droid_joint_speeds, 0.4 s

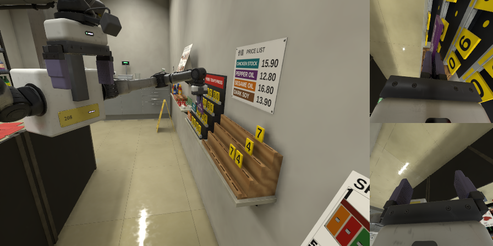R joints 141 41 -123 85 -54 97 -145, 519 -294 421, 0 0 -100, 0 -100 0, 94. L joints 102 69 -91 88 90 -97 141, 525 499 234, 7 4 -100, 85 53 8, 5. Torso joints 253. Base. Camera 849 -563 454, -35 88 -31, 93 38 2

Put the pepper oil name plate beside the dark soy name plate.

[0.00, 0.00, 0.00, 0.00, 0.00, 0.00, 0.00, 0.00, 0.10, 0.31, 0.14, -0.17, -0.15, -0.14, -0.50, 0.94, 0.000, 0.000, 0.000, 0.000]
